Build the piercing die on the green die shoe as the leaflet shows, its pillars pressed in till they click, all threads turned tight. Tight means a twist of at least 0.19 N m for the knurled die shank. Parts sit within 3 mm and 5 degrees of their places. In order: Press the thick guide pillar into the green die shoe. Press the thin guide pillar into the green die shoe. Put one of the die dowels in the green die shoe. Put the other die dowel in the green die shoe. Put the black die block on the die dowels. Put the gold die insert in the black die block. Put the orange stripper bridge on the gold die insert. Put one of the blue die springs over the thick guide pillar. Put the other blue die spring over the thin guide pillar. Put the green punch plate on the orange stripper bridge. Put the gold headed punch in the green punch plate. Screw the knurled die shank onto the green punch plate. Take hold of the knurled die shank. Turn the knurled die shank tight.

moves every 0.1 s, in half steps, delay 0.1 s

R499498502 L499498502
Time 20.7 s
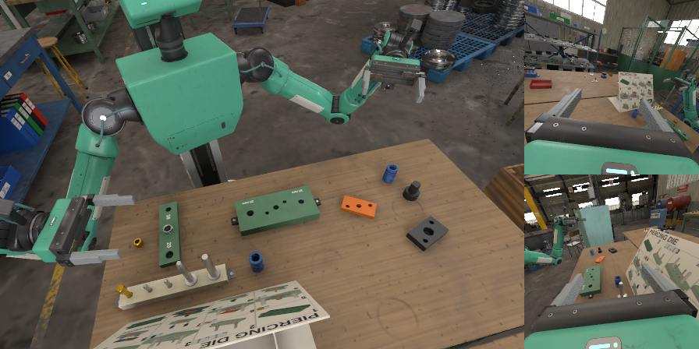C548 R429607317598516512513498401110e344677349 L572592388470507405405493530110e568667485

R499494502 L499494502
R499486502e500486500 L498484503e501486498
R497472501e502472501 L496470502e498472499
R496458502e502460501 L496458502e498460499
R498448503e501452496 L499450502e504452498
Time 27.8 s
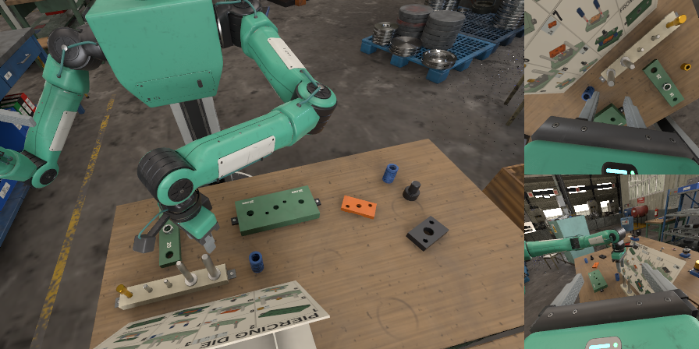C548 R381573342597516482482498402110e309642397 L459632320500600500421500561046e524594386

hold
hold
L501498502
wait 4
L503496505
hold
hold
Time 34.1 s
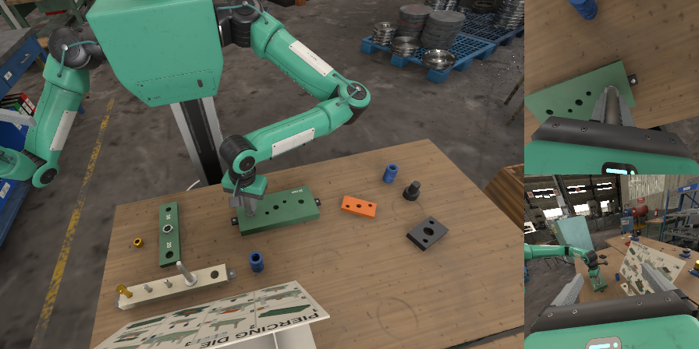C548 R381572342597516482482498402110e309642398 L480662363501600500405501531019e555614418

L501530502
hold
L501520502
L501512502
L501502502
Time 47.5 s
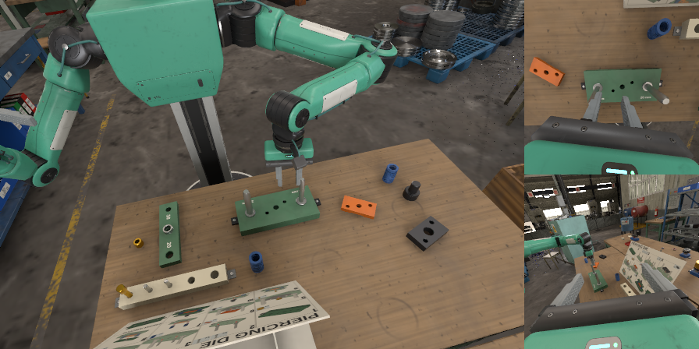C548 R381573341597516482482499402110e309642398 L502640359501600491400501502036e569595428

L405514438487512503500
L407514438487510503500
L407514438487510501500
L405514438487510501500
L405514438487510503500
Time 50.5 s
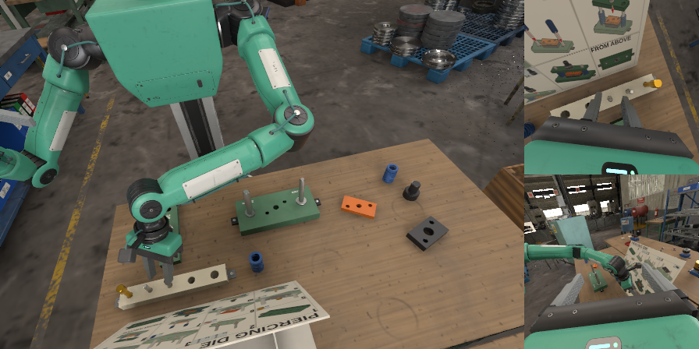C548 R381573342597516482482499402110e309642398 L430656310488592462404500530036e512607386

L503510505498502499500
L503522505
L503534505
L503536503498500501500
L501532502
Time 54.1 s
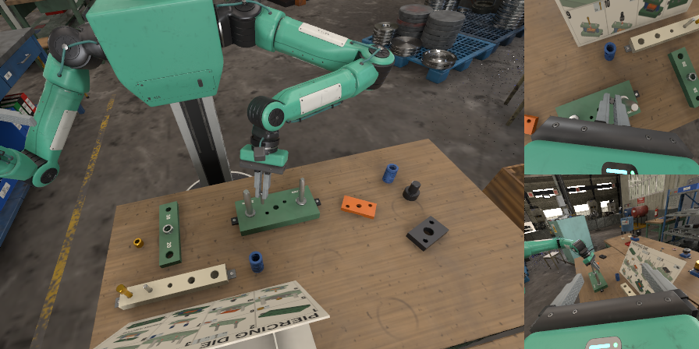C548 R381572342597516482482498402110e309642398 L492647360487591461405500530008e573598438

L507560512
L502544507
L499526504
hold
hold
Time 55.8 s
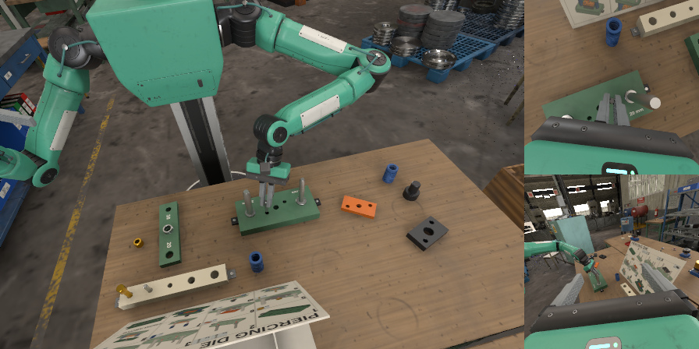C548 R381573342597516482482499402110e309642398 L493658361488591461405500530008e573603440

L501518504498500499500
L501522504
L501520504
L499520504
L501522502
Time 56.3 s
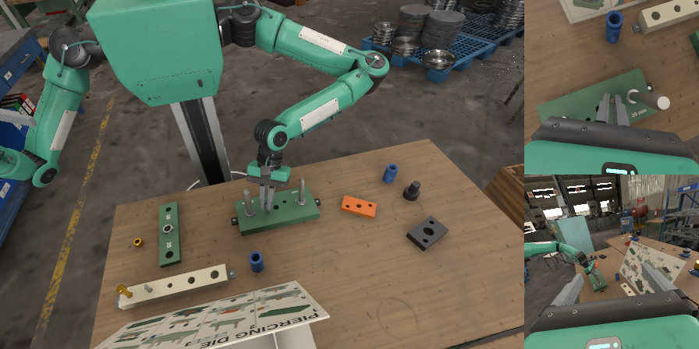C548 R381572342597516482482498402110e309642398 L493662362488591460405501530008e573605441

L501528502
L501530502
L502536501
L502538501
hold
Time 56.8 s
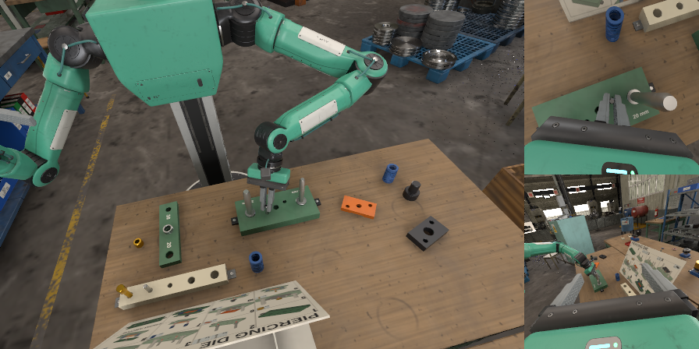C548 R381573342597516482482498402110e309642398 L493665362487590459405501531009e572606442

hold
L501520502
L501514502
L501508502
L501502502
L501500502
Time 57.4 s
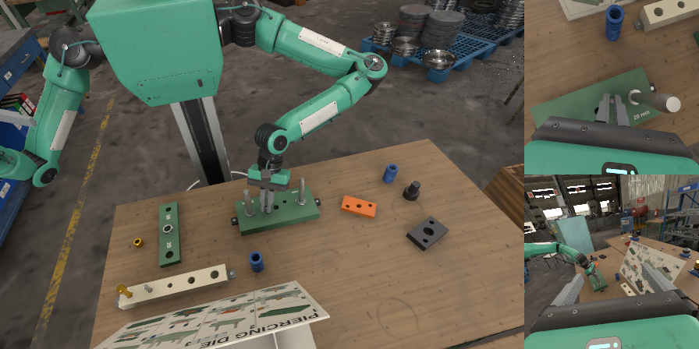C548 R381573342597516482482499402110e309642397 L493665361487591460405500531008e572606442

hold
hold
L501500502501498498527
hold
L501500502500500500500
hold
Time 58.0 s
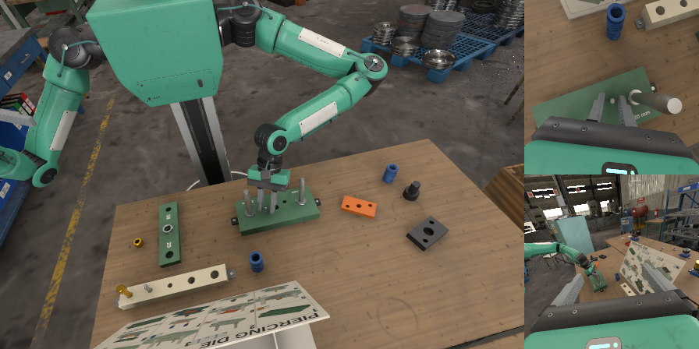C548 R381573342597516482482498402110e309642398 L493665362488591460405501530035e572606441

L499490502e502490494
L499474502
L499450502
L499426502
L497408495
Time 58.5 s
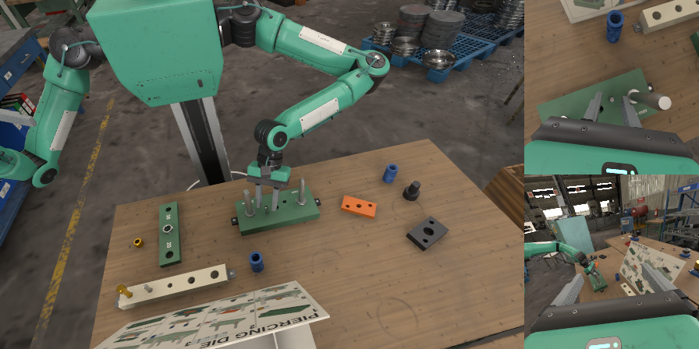C548 R381573342597516482482499402110e309642397 L493658362488591460405501530035e574602441

L492400483
L485414456
L476446425502500499500e469482425
L470476402
L467494395
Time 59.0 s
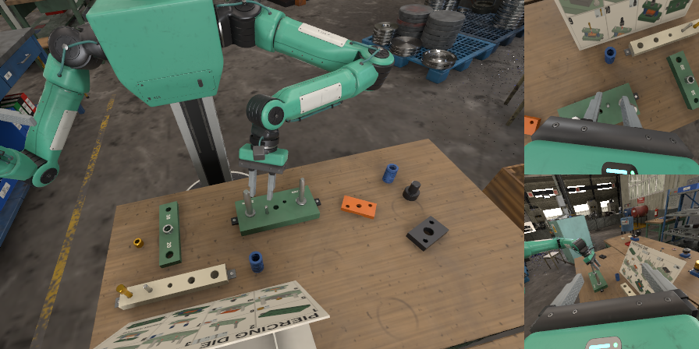C548 R382572342597516482482498402110e309642398 L489638350488591461405501530035e568596426

L467506397500500500500
L464512398500500500500
L455516402
L443520407500500500500
L429522420
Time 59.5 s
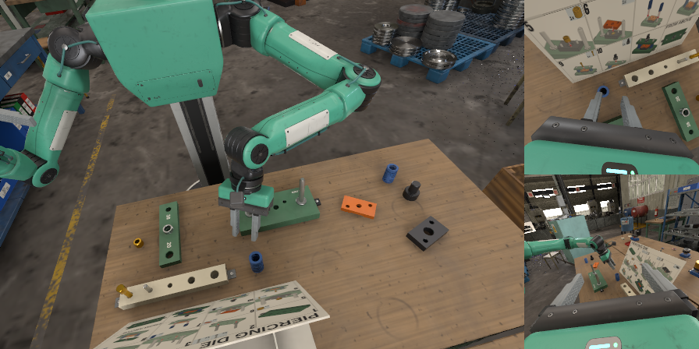C548 R381573342597516482482498402110e309642398 L479641322488592462405500530035e550599405

L415522432
L404520450501500498500
L397518467
L393518482
L391518494
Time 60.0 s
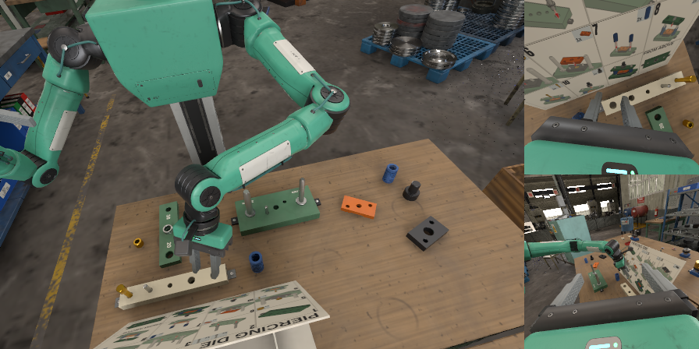C548 R381573342597516482482499402110e309642398 L454646307489593464405500530035e527601389

L391516502500498500500
L395516506
L403518506500500500500
L413520505
L434520504
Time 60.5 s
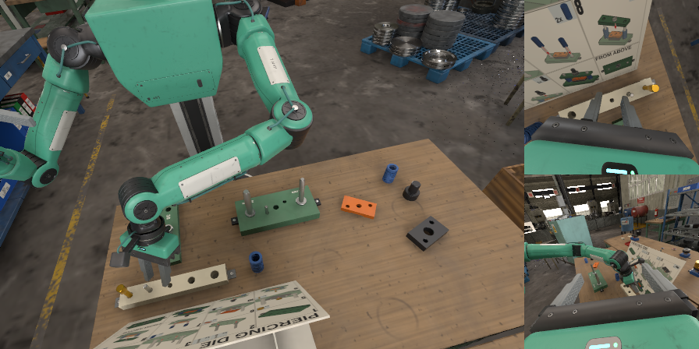C548 R381573342597516482482499402110e309642398 L426651307490593464405501530035e505603382

L462518504
L484514504
L495508503
hold
L499498502
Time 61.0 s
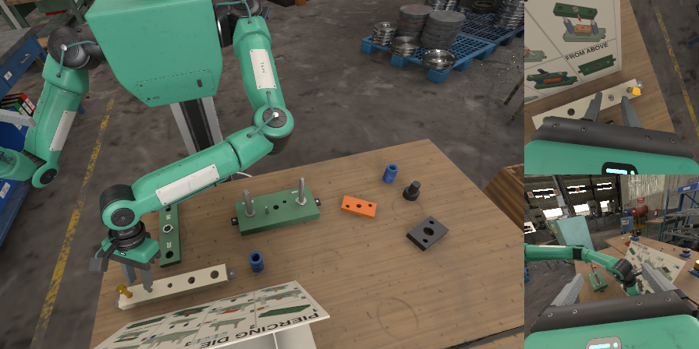C548 R381573342597516482482499402110e309642398 L418656307489593464405500530035e500605382

L499498502
hold
hold
L501498502502500501500
hold
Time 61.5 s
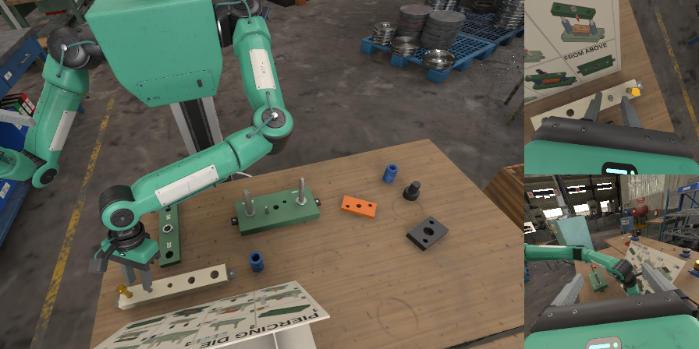C548 R381573342597516482482499402110e309642398 L418656307489593465405500530035e500605382

L501504502
L501514504498500501500
L500526506
L501536504
L501536502
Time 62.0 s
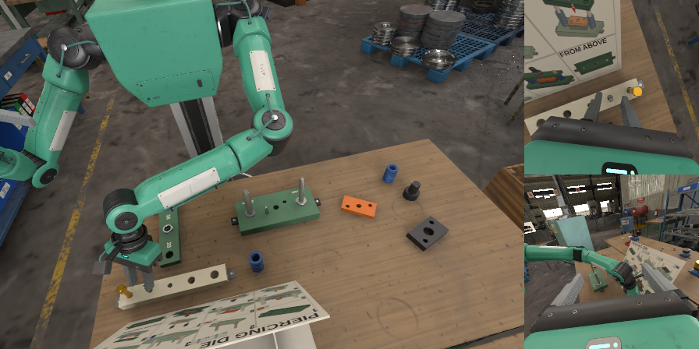C548 R381573342597516482482499402110e309642398 L418661307489593464405500530035e499608383

L501528502
L501516502
hold
L501500504
hold
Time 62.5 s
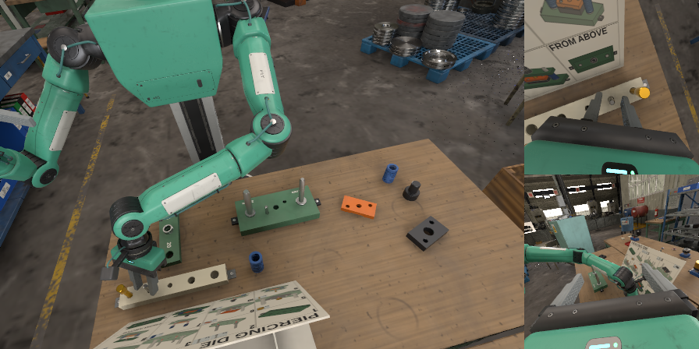C548 R381573342597516482482499402110e309642398 L418666308489593464405500530035e499610383

L501498502
hold
hold
L503496503
hold
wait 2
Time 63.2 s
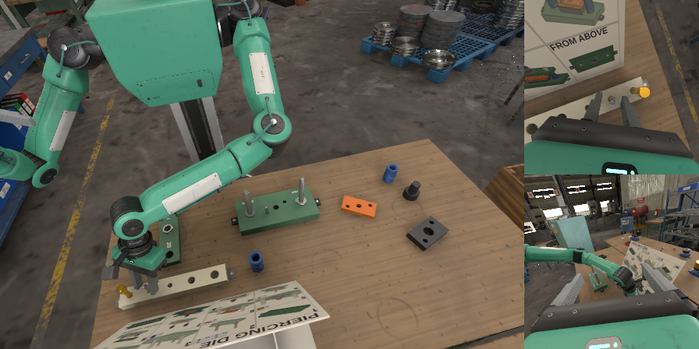C548 R381573342597516482482499402110e309642398 L418666308489593464405500530035e499610383

L501498502500500500464
hold
hold
hold
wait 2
L501490502
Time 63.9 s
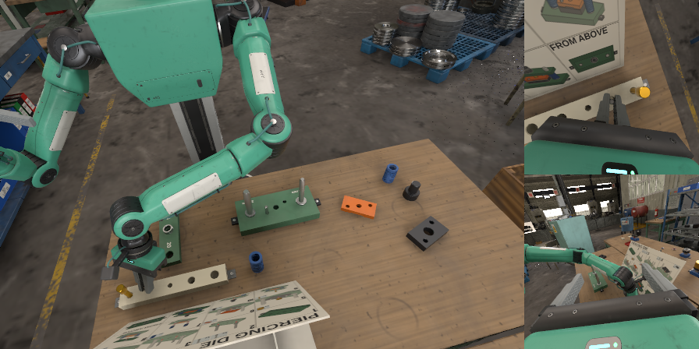C548 R381573342597516482482499402110e309642398 L418666308489593464405500530008e499610383

L501474502
L507460504
L519450507500498500500
L546454515500494500500
L578466526500490500500
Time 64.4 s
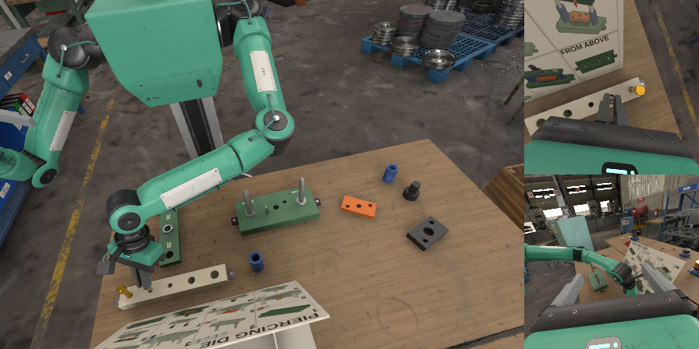C548 R381573342597516482482499402110e309642398 L420657308489593464404500529008e504606383

L599480532500488500500
L607486534500486500500
L606492538500486500500
L605492540501486498500e587494539
L603492541502486499500e582492542
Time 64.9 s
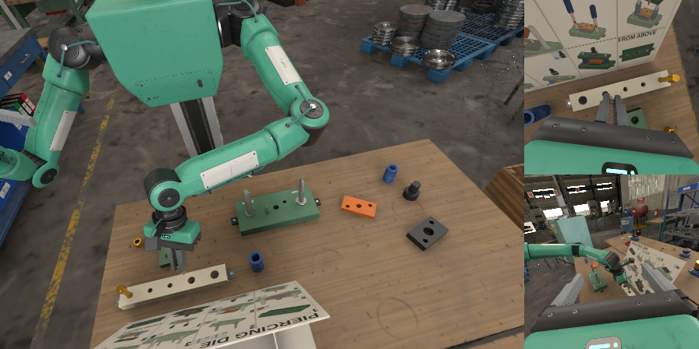C548 R381573342597516482482499402110e309642398 L449653318494592462401500516008e529605392

L602490545502484501500e582494548
L597492552500484500500
L593492560500484500500
L589492567500486500500
L584492571500486500500
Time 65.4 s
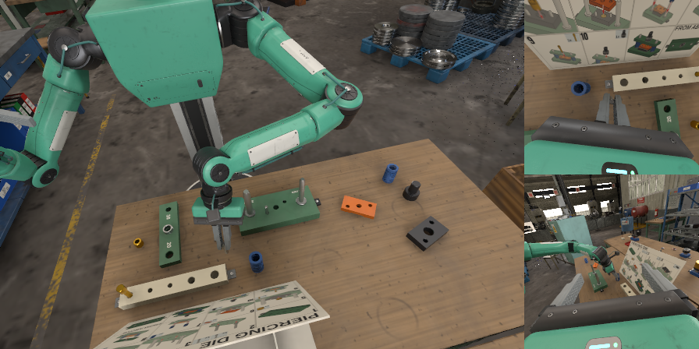C548 R381573342597516482482499402110e309642398 L474651332499592462400500502008e551604407

L578492576502486499500
L575492581502484499500
L570492584500486500500
L565494585500486500500e557482578
L561500584502486501500
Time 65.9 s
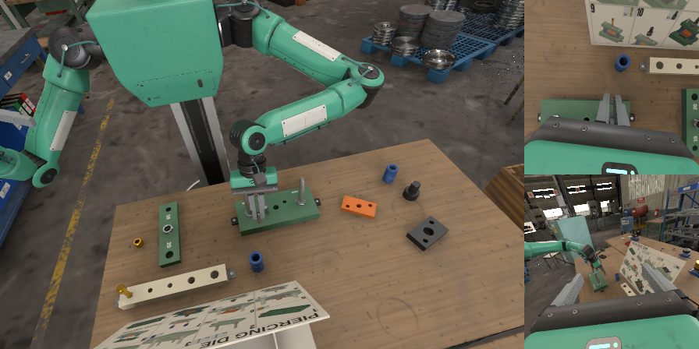C548 R381573342597516482482499402110e309642398 L492649351504592462400500490008e568601428

L559504579502488499500
L553514571501488498500
L543528560500490500500
L531534544500492500500
L516532525
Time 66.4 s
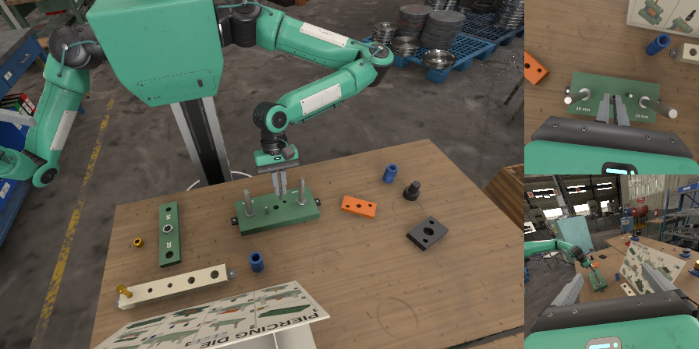C548 R382572342597516482482498402110e309642398 L507654370508593463402500479008e576599446

L505522512
L501510502
hold
L499498502
hold
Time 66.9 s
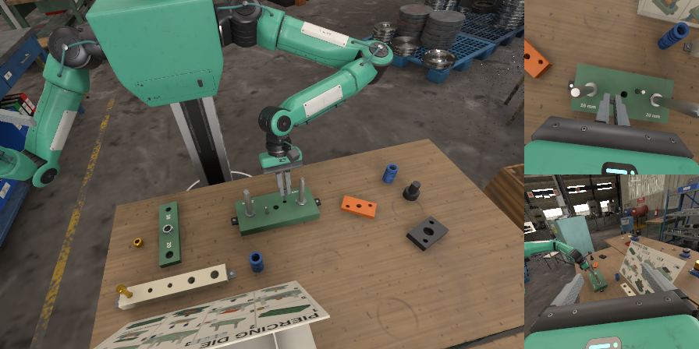C548 R382573342597516482482498402110e309642398 L507658371508593463402500479008e576600448

hold
hold
hold
L498498501
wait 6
L499508504
L499518504
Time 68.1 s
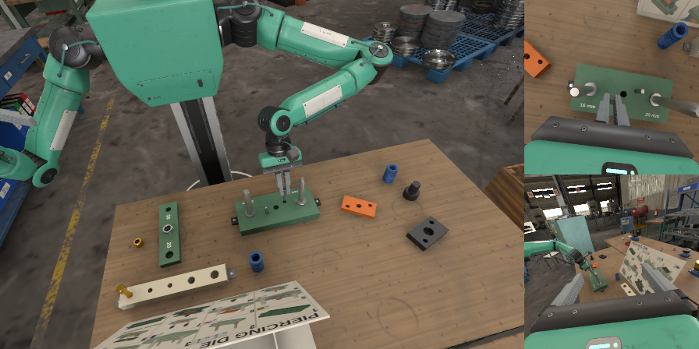C548 R381573342597516482482498402110e309642398 L507658371508593463402500479008e576601448

L501522504
L501520502
L499518502
L499522502
L499526502
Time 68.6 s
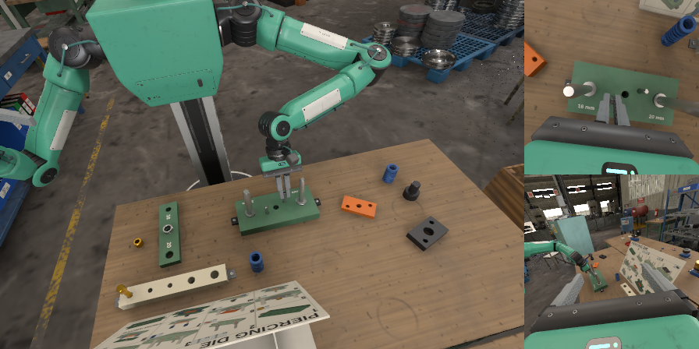C548 R381572342597516482482498402110e309642398 L507663371509592462402500479008e576603448

L501530502
L501532502
L501532502
L501526502
hold
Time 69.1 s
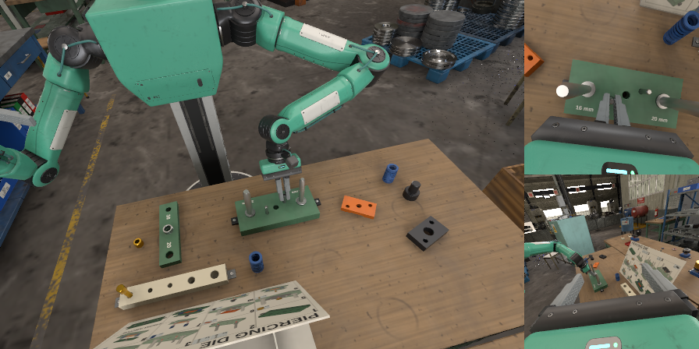C548 R381572342597516482482498402110e309642398 L507665371509592462402500479009e576604449

L501520502e498500493
L501514502
L501506502
L501502504
L501500504
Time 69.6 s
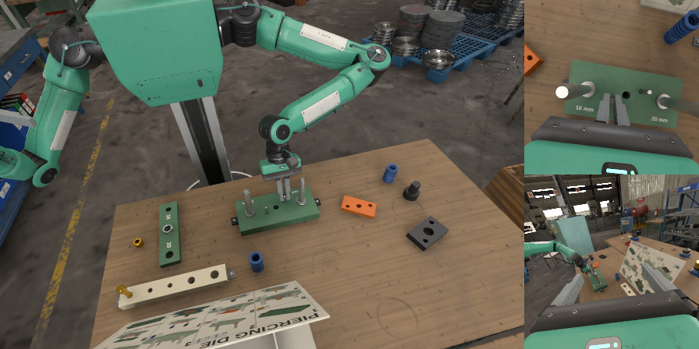C548 R381573341597516482482499402110e309642397 L507665371508592463402500479008e576603448

hold
hold
hold
L499500502502500501514
hold
L499498502
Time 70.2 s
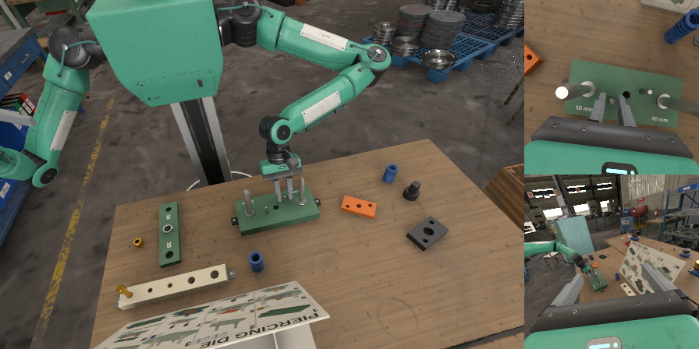C548 R382572342597516482482498402110e309642398 L507665371508593463402500479022e576603448

hold
L499496502
L499482502
L499464502
L499438502
L501418502
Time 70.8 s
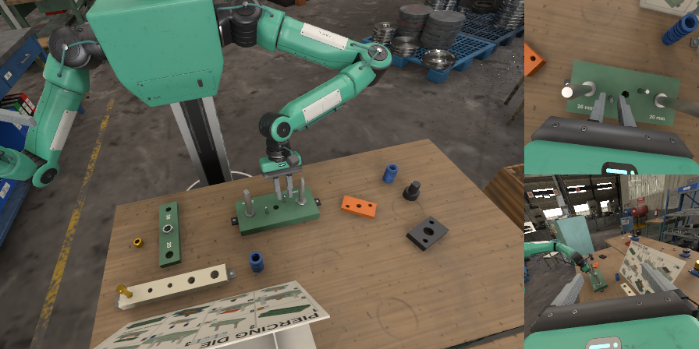C548 R382573342597516482482499402110e309642398 L507660371508593464402500479022e576600448

L504402501
L511396499500504500500e507454496
L537412488502514501500
L569434478506526502500
L591464474508534502500
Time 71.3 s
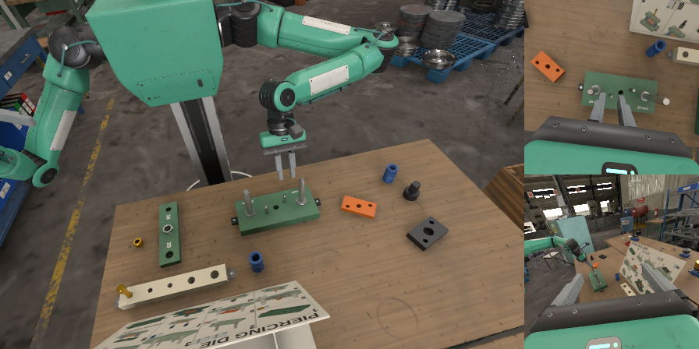C548 R381573342597516482482499402110e309642398 L515635369504593465401500488022e580589452

L600484470506538500500
L602500471506538500500
L602508469506538500500
L602514469507538498500
L602516471507538498500
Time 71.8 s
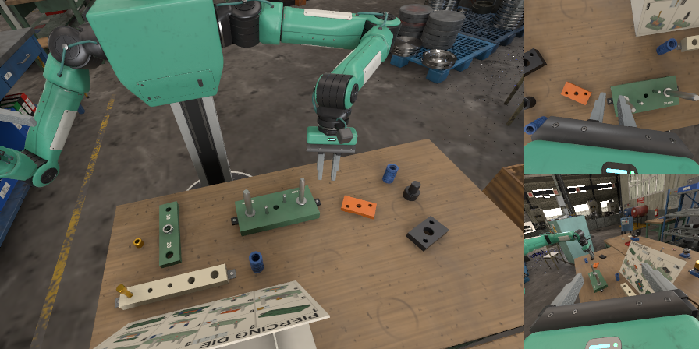C548 R382572342597516482482498402110e309642398 L542635360493596472403500523022e582585462

L600518470505538497500
L602520471505540497500
L602520471505540495500e494504469
L602520471505538495500e492502456
L602520471506538493500
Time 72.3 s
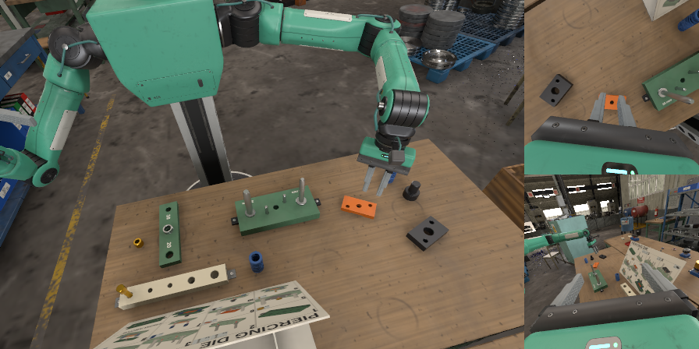C548 R382573342597516482482498402110e309642398 L567640353487597481415499552022e581586456

L600522470506538493500
L597522471504538493500
L595522473504536493500
L586522474504532493500
L573524477502528494500
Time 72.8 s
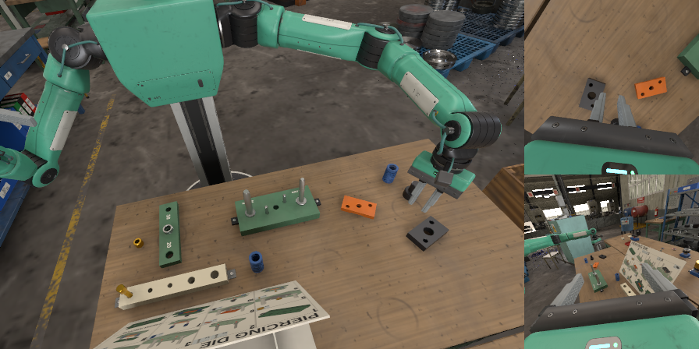C548 R382572342597516482482498402110e309642398 L596647344486599491439499579022e576589439

L547522486502518494500
L524516494501510496500
L509508498
L504504501499502498500
L502502501
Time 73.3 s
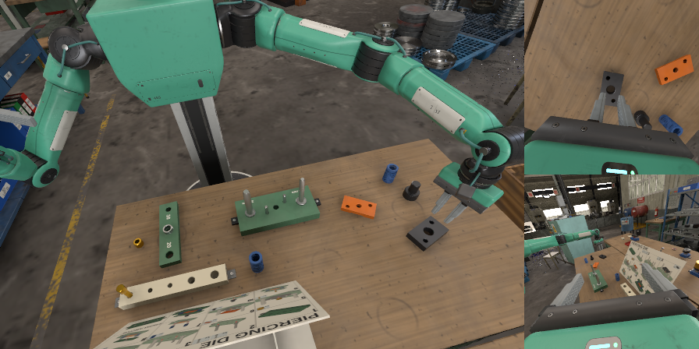C548 R382572342597516482482498402110e309642398 L603651342487599493447499585022e573590432

hold
L498498501
hold
hold
hold
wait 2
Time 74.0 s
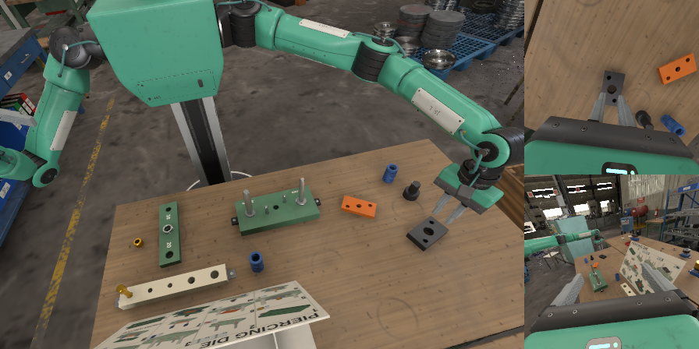C548 R382573342597516482482498402110e309642398 L603652342488599493447500585022e572590432

L497498503
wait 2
L498496501
hold
L498504501500500500540
L499518504500500500540
L498534506500500500540
L498546506501500498536
